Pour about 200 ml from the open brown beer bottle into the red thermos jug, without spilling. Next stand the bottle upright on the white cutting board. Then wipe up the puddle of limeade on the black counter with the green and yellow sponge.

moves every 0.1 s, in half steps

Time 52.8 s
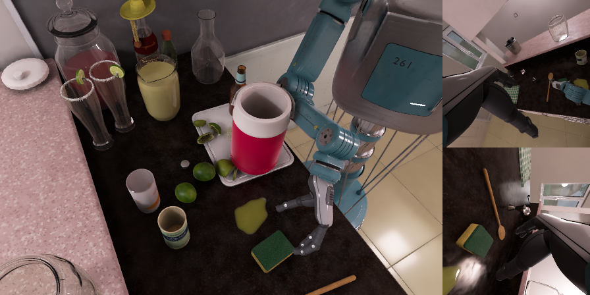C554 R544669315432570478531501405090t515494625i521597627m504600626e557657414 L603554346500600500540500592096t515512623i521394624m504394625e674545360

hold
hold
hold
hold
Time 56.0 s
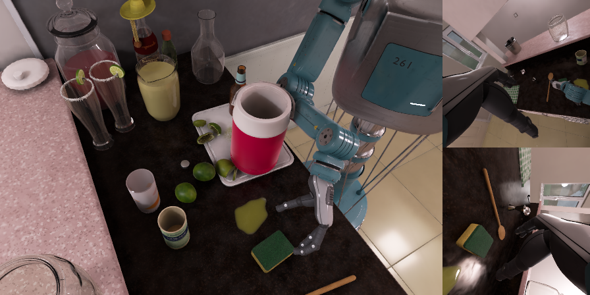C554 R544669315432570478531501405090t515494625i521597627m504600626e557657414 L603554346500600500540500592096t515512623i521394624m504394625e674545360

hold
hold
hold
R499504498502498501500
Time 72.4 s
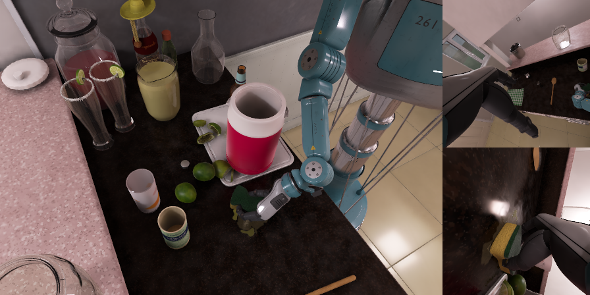C554 R522697343440569540450507414040t515515625i521571626m504570626e568628409 L603527346500600500540500592096t515512623i521394624m504394625e675518363

R486502477500478500500
R488502478500480500500
R490502478500480500500
R494502477500478500500
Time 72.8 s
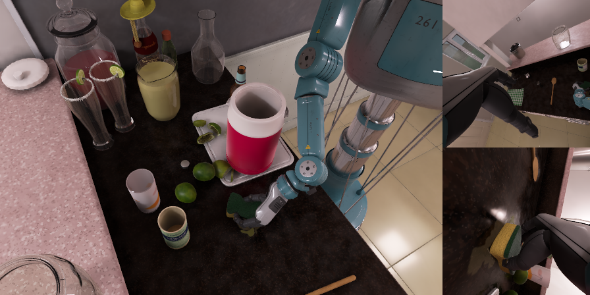C554 R520697338435569531463507407040t514515625i521571626m504570626e566627409 L603527346500600500540500592096t515512623i521394624m504394625e675518363

R494502477500478500500
R496504478500478500500
R498502479500478500500
R502502478500478500500
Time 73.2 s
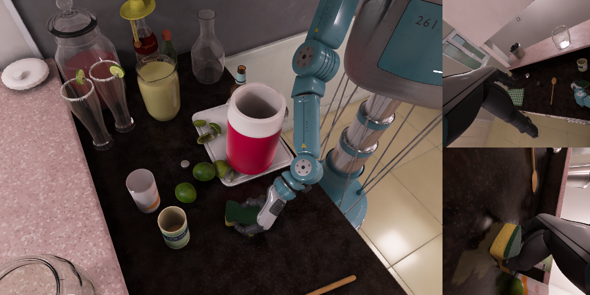C554 R519697333430569521478507403040t514515625i521571626m504570626e564627410 L603527346500600500540500592096t515512623i521394624m504394625e675518363

R509504476501480498500
R524502474499482498500
R538502476498486499500
R543502488500498500500
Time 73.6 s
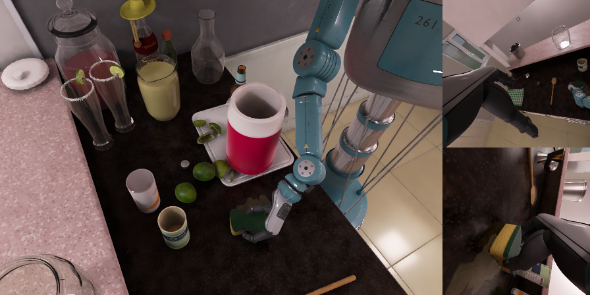C554 R524697328429569513488507401040t514515625i521571626m504570626e565627409 L603527346500600500540500592096t515512623i521394624m504394625e675518363

R539502501500512500500
R532502512500518500500
R524504518500520500500
R519504520501522498500
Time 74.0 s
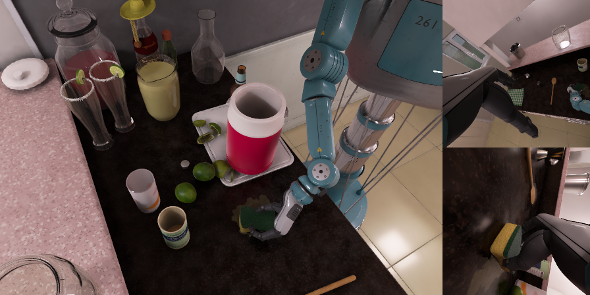C554 R530697330430569520478507403040t514515625i521571626m504570626e569628408 L603527346500600500540500592096t515512623i521394624m504394625e675518363

R516504524501522498500
R515502525500522500500
R513504525500522500500
R511504526500522500500
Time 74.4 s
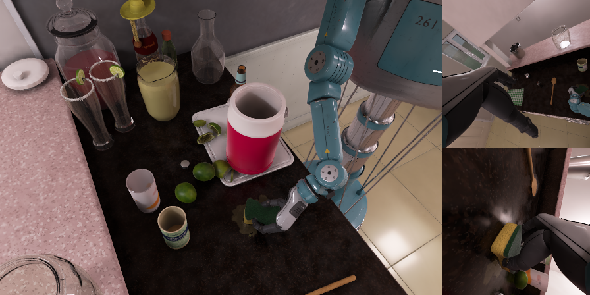C554 R533697334435569531464507407040t514516625i521571626m504570626e572628407 L603527346500600500540500592096t515512623i521394624m504394625e675518363

R511502526502520501500
R510502528502520501500
R508502528501522498500
R506504529501522498500
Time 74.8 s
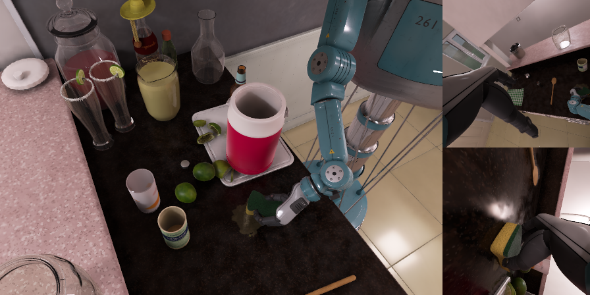C554 R535697340440569540451507413040t514516625i521571626m504570626e574628407 L603527346500600500540500592096t515512623i521394624m504394625e675518363

R503504530500522500500
R499504531502522501500
R493502529502520501500
R479502521500512500500
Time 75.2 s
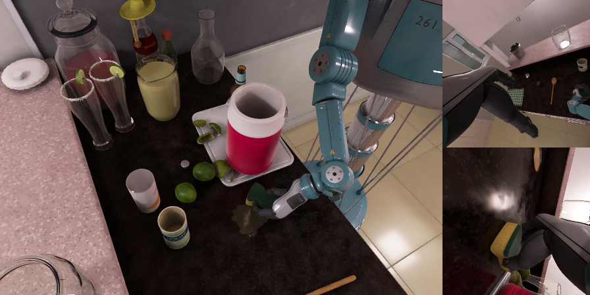C554 R535697345446569548438507421040t515516625i521571626m504570626e575628407 L603527346500600500540500592096t515512623i521394624m504394625e675518363

R463504512500502500500
R454504501501492498500
R451502490501484498500
R456502485500480500500
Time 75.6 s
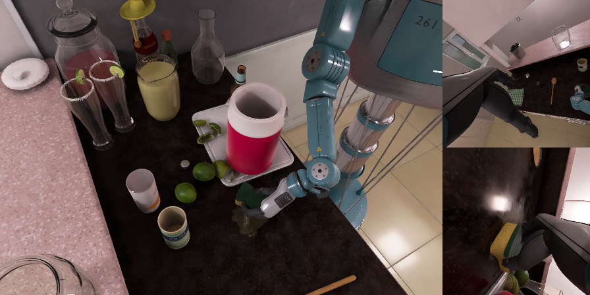C554 R525697345444570545443507418040t515516625i521571626m504570626e571628408 L603527346500600500540500592096t515512623i521394624m504394625e675518363

R463502483500478500500
R475502480500478500500
R484502478500480500500
R488502478500480500500
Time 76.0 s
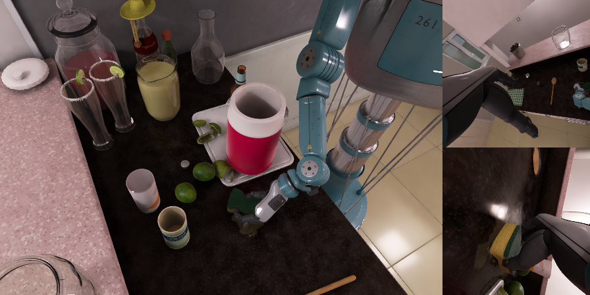C554 R521697341438569538454507411040t515515625i521571626m504570626e567628409 L603527346500600500540500592096t515512623i521394624m504394625e675518363

R490502476500478500500
R492502477500478500500
R492502477500478500500
R494502477500478500500
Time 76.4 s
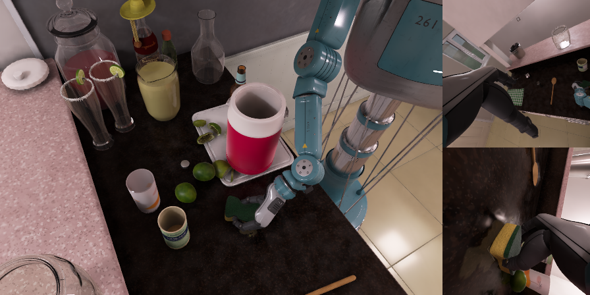C554 R519697335433569527470508405040t514515625i521571626m504570626e565627409 L603527346500600500540500592096t515512623i521394624m504394625e675518363

R496502478500480500500
R500502479498480499500
R502502480498480499500
R508504481500480500500
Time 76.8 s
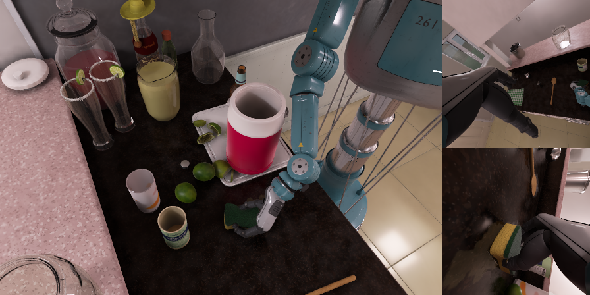C554 R519697331430569518482507402040t514515625i521571626m504570626e564627410 L603527346500600500540500592096t515512623i521394624m504394625e675518363

R510502482500484500500
R508502488500490500500
hold
hold
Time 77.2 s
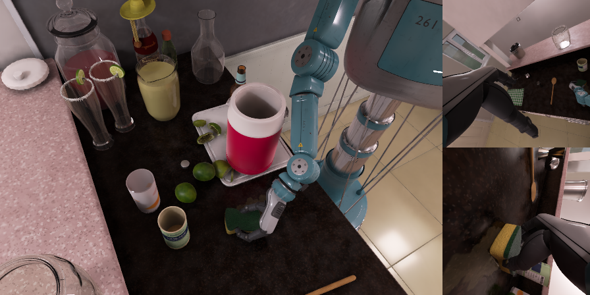C554 R520697329428569513489507401040t514515625i521571626m504570626e564627410 L603527346500600500540500592096t515512623i521394624m504394625e675518363

hold
hold
hold
hold
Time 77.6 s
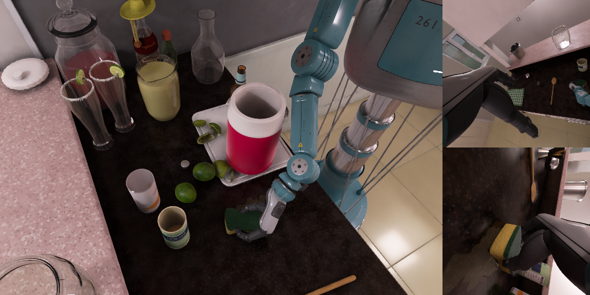C554 R520697329428569513489507401040t514515625i521571626m504570626e564627410 L603527346500600500540500592096t515512623i521394624m504394625e675518363

hold
hold
R502492499
R505480497501498498500
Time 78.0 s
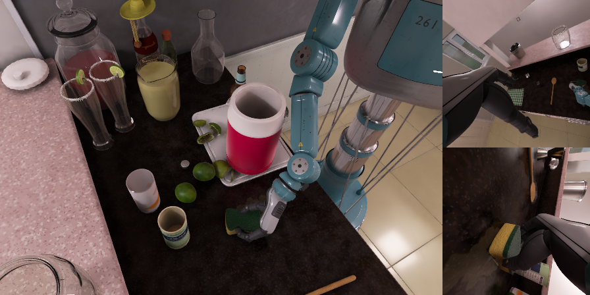C554 R520697329429569513489507401040t514515625i521571626m504570626e563627410 L603527346500600500540500592096t515512623i521394624m504394625e675518363

R511470493500492500500
R517466486500486500500t500507499
R528476475500480500500
R538490465500472500500e492494498
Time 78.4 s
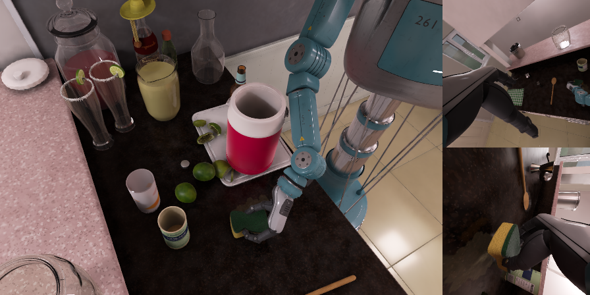C554 R524691324428569504501507400040t515516625i521571626m504569626e560629414 L603527346500600500540500592096t515512623i521394624m504394625e675518363

R544496457500466500500
R544498457500464500500
R546500459500464500500
R542502463498468499500
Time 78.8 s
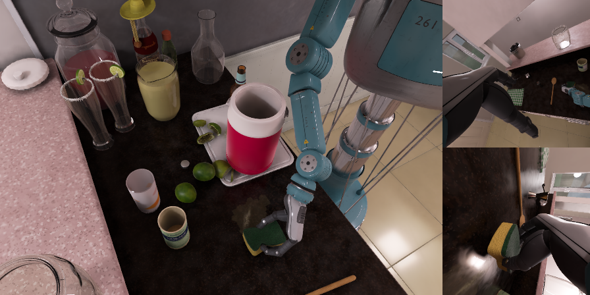C554 R534691315429569486526507404040t515516625i521571626m504569626e560627412 L603527346500600500540500592096t515512623i521394624m504394625e675518363

R533512468500474500500
R522524475501480498500
R512530487
R505524497
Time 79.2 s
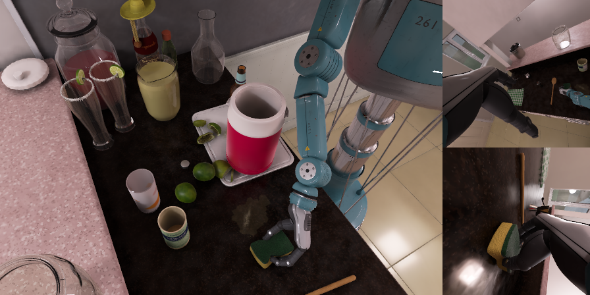C554 R538695310431569478537507407040t515516625i521571626m504569626e565624406 L603527346500600500540500592096t515512623i521394624m504394625e675518363

R502516501
hold
hold
R500500500500498500500
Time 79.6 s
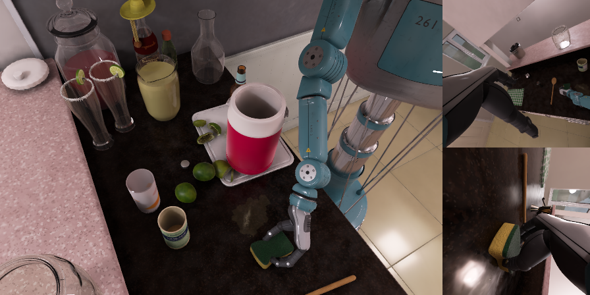C554 R538696310431569478537507407040t515515625i521571626m504569626e567623405 L603527346500600500540500592096t515512623i521394624m504394625e675518363

hold
hold
hold
hold
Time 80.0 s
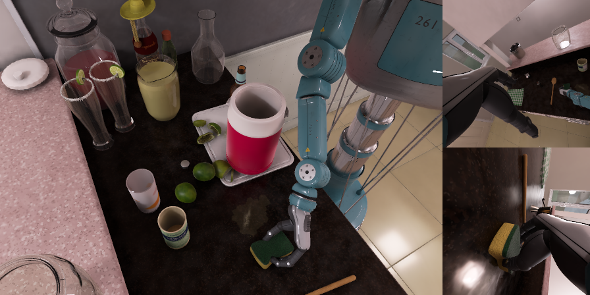C554 R538696310432569477538507408040t515515625i521571626m504569626e566624405 L603527346500600500540500592096t515512623i521394624m504394625e675518363

hold
hold
hold
hold
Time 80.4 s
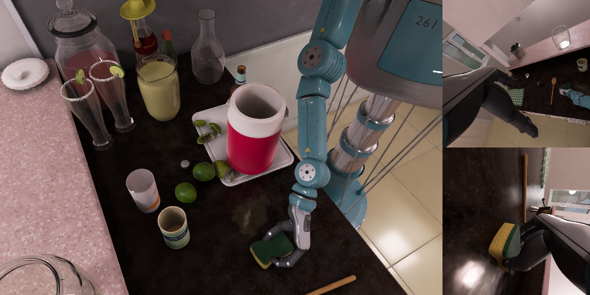C554 R538696310432569477538507408040t515515625i521571626m504569626e566624405 L603527346500600500540500592096t515512623i521394624m504394625e675518363

hold
hold
hold
hold
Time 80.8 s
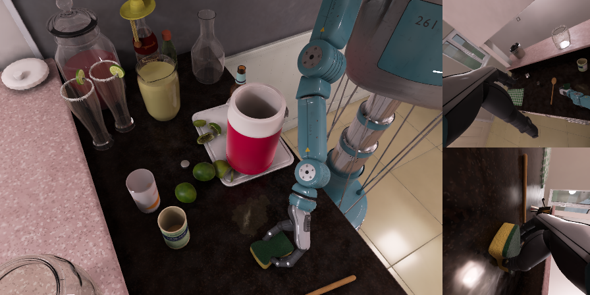C554 R538696310432569477538507408040t515515625i521571626m504569626e566624405 L603527346500600500540500592096t515512623i521394624m504394625e675518363

hold
hold
hold
hold
